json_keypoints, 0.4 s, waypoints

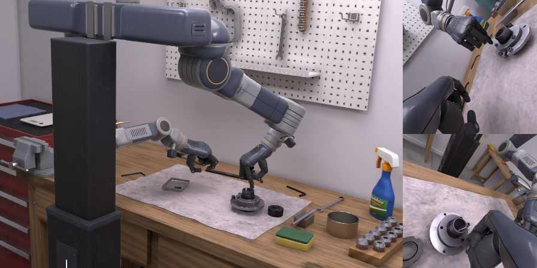R 490 -127 73, 0 0 -100, -79 61 0, 0, tips 21 44 80, 18 45 124, 6 44 74, -10 40 66, -22 39 60. L 495 71 72, 42 1 -91, -61 74 -27, 8, tips 17 -30 106, 18 -64 108, 7 -43 74, -10 -40 66, -21 -39 60. Base. Camera -932 -957 677, 78 57 -26, 60 -80 4
{"right": {"points": [489.5, -126.4, 192.5, 497.9, -132.6, 72.5, 482.0, -120.4, 72.5], "thumb": [20.9, 43.8, 80.4], "index": [17.7, 45.5, 123.7], "middle": [6.1, 43.6, 74.5], "ring": [-10.0, 40.0, 66.0], "little": [-22.1, 38.6, 59.7]}, "left": {"points": [444.9, 69.9, 181.3, 486.3, 81.3, 68.4, 503.3, 60.5, 76.0], "thumb": [17.3, -30.3, 106.1], "index": [17.9, -63.6, 108.1], "middle": [6.6, -43.1, 74.0], "ring": [-10.1, -40.0, 65.8], "little": [-21.3, -38.7, 59.6]}, "base": [0.0, 0.0, 0.000]}

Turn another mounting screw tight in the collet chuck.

{"right": {"points": [488.3, -124.1, 186.7, 496.7, -130.5, 66.8, 480.9, -118.3, 66.7], "thumb": [21.5, 43.9, 80.3], "index": [17.1, 46.7, 124.4], "middle": [6.1, 43.6, 74.4], "ring": [-10.1, 40.0, 65.9], "little": [-22.2, 38.5, 60.3]}, "left": {"points": [445.3, 69.4, 180.7, 486.5, 81.2, 67.8, 504.0, 60.0, 75.5], "index": [17.9, -63.0, 108.3], "middle": [6.6, -43.1, 74.1], "ring": [-10.1, -39.9, 65.8], "little": [-21.0, -38.8, 59.6]}, "base": [0.0, -0.1, 0.000]}
